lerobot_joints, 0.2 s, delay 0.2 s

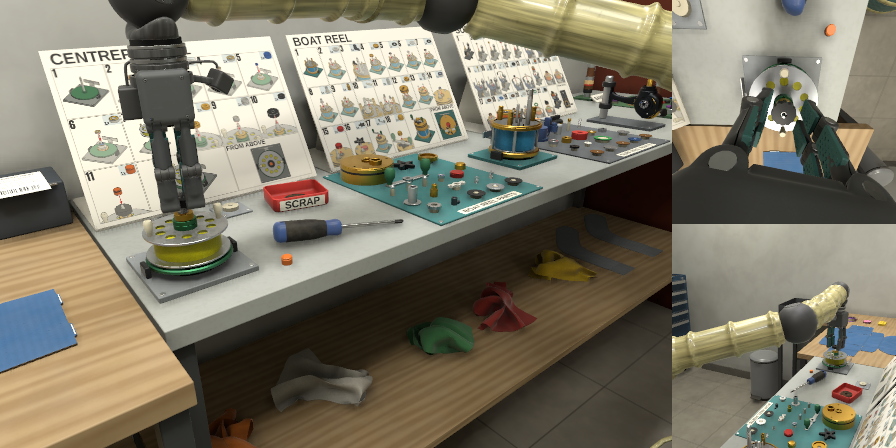R joints 106 23 79 71 105 91 -159, 897 -58 110, 0 0 -100, -44 90 0, 39. Torso joints 414. Base. Camera 641 521 313, 10 -91 -39, -100 -9 -3
{"j1.pos": 105.7, "j2.pos": 22.6, "j3.pos": 79.5, "j4.pos": 71.5, "j5.pos": 105.1, "j6.pos": 90.5, "j7.pos": -158.5, "grip.pos": 35, "t1.pos": 413.9, "forward.pos": 0.0, "left.pos": 0.0, "turn_left.pos": 0.0}

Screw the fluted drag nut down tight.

{"j1.pos": 105.7, "j2.pos": 22.6, "j3.pos": 79.4, "j4.pos": 71.5, "j5.pos": 105.1, "j6.pos": 90.5, "j7.pos": -158.4, "grip.pos": 0, "t1.pos": 413.8, "forward.pos": 0.0, "left.pos": 0.0, "turn_left.pos": 0.0}
